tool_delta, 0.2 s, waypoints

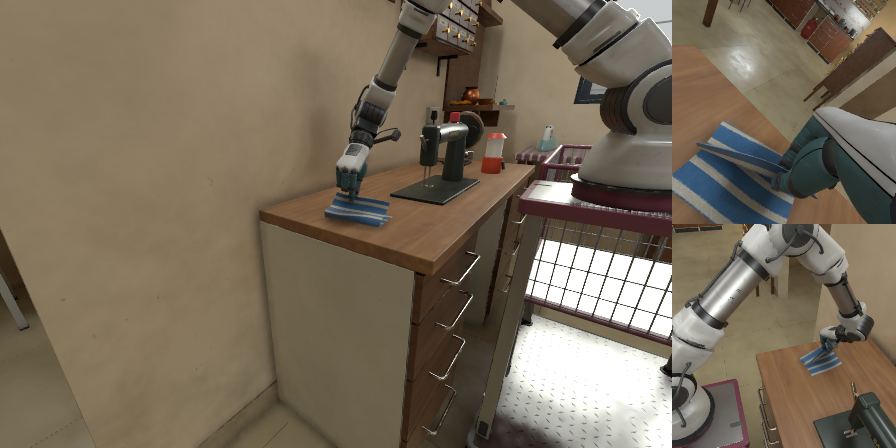R 40 214 762, -7 100 3, -47 -1 -88, 0, tips 15 39 125, 17 54 126, 6 45 63, -10 43 56. Camera 1029, 0 35 94, 100 1 0

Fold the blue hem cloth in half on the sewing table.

R500482514501498500500t501511496i502489496m500500501r500500500
